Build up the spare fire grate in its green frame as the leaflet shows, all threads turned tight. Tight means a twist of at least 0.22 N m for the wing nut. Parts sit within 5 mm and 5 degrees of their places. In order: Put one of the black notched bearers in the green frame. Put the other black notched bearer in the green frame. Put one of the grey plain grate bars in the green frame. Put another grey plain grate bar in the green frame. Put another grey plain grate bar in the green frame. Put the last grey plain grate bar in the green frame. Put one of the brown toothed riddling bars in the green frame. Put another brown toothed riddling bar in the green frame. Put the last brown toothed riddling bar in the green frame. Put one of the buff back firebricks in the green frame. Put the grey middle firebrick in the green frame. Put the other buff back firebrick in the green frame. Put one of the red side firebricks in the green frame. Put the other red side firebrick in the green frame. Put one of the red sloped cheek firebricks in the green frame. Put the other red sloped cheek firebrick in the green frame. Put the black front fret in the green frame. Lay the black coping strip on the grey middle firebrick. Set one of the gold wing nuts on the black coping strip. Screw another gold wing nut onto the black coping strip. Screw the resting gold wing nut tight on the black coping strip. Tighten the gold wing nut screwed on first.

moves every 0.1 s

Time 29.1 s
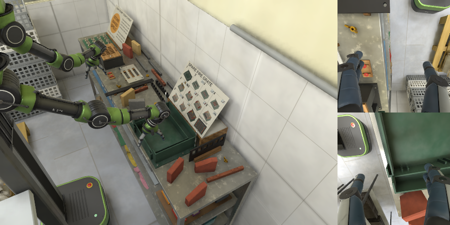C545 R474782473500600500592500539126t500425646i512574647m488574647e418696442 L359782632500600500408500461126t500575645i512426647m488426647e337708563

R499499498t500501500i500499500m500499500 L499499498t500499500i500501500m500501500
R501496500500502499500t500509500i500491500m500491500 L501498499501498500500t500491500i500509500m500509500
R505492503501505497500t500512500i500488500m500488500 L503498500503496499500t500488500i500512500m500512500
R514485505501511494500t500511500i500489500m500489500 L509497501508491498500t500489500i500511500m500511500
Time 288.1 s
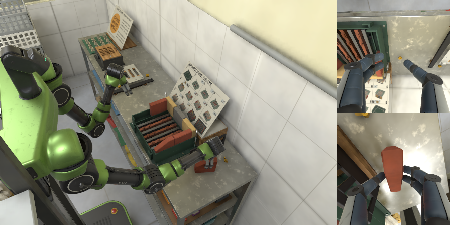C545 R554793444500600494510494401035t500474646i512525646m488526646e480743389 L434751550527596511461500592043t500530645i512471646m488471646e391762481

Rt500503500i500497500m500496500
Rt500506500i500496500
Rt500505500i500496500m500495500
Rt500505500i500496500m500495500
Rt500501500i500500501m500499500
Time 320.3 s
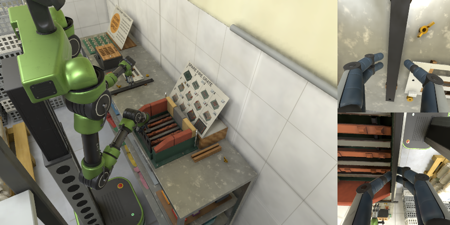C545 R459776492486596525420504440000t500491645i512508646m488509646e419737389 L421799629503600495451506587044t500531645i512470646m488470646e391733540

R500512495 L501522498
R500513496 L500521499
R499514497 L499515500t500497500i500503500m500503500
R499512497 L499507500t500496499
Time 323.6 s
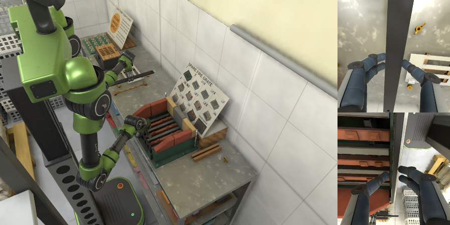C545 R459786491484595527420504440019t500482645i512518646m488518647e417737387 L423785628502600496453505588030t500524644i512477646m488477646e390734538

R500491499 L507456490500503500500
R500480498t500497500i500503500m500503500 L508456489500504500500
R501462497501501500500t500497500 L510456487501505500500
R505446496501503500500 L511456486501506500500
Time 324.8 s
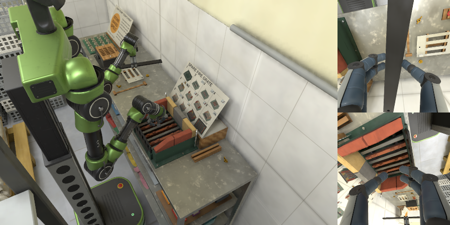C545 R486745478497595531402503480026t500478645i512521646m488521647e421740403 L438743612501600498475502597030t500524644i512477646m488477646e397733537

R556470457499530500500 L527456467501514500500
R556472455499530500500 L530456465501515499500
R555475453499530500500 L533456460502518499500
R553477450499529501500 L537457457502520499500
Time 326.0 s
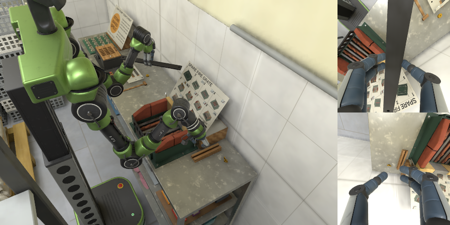C545 R536726428521595522429500570026t500478645i512521646m488521647e456736416 L470715577504600503532496595030t500524644i512477646m488477646e416728532

R515501461499515500500
R508503474499510500500
R503503486
hold
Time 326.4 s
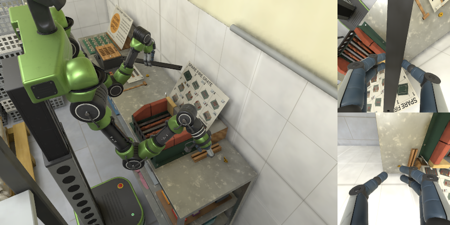C545 R542726415524596517442500582026t500478645i512521646m488521647e459735414 L470715577504600503532496594030t500524644i512477646m488477646e416728532

hold
R499500500500501500500
hold
hold
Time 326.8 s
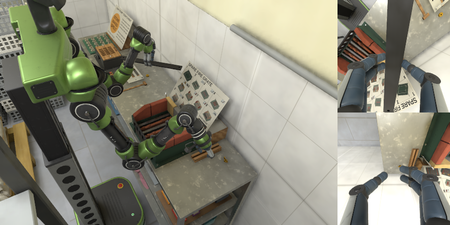C545 R542726415524596516443500582026t500478645i512521646m488521647e459735414 L470715577505600503532496595030t500524644i512477646m488477646e416728532

hold
hold
R498499499 L498498499
L497498499
hold
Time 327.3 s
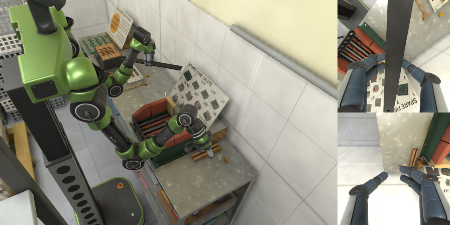C545 R542726415524596516443500582026t500478645i512521646m488521647e459735414 L470715577505600503532496595030t500524644i512477646m488477646e415728532

hold
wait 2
R498502499e500503500 L499501499e502502501
R498509499e500510500 L499507499e502509501
R498518499e500518500 L498516499e502517501
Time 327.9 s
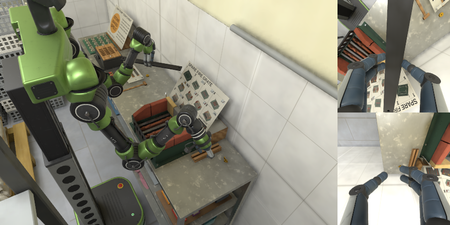C545 R542727415524596516443501582026t500478645i512521646m488521647e458736414 L470716577505600503532496595030t500524644i512477646m488477646e415729531

R499526500e498525500 L498524500e500524500
R499531500e496527500 L499529500e499527499
R499530500e497527500 L499528500e500526500
R498527499e499526500 L499524499e502525501
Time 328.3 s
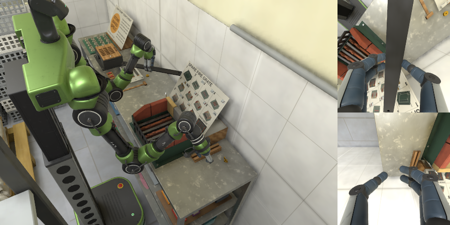C545 R542736415524596516443500582026t500478645i512521646m488521647e457745414 L470725577504600502532496595030t500524644i512477646m488477646e414738531

R498525499e500526500 L498522499e502525501
R498524499e501526500 L498521499e503524502
R499525499e501526500 L498522499e502525501
R499524499e502526500 L499522499e503524502
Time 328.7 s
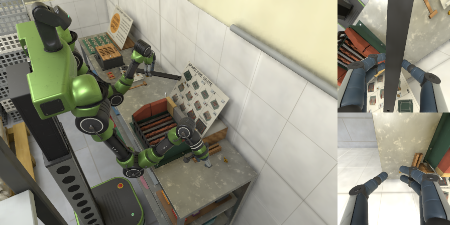C545 R541746415524596516443500582026t500478645i512521646m488521647e457754414 L470735577505600503532496595030t500524644i512477646m488477646e414747531

R499523499e502526500 L499521499e504524502
R499519499e505525501 L499517499e507522504
R499512499e505517501 L498509499e505516503
Re504509501
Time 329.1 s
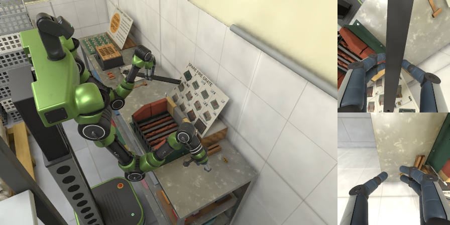C545 R542753415524596516443501582026t500478645i512521646m488521647e458762414 L470743577504600503532496595030t500524644i512477646m488477646e415755531

hold
hold
L504498493500503500500
L511498486499506501500
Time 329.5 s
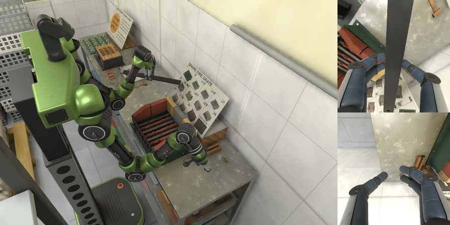C545 R542754414524596516443501582026t500478645i512521646m488521647e459763414 L470743577505600503533496594030t500524644i512477646m488477646e415755531

L524499473499512501500
L534500461499517502500
L542501452498521502500
L546502447498522502500
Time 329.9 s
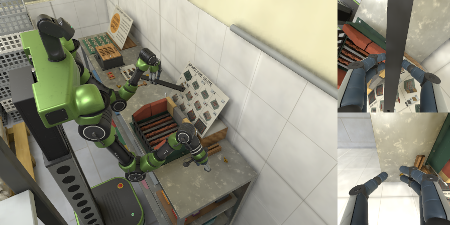C545 R542754415524596516443501582026t500478645i512521646m488521647e459763414 L480744565502600500549498587030t500524644i512477646m488477646e419754527

L547504446498522502500
L547506446498522502500
R498499500 L546508447498521502500
L546510448498521502500
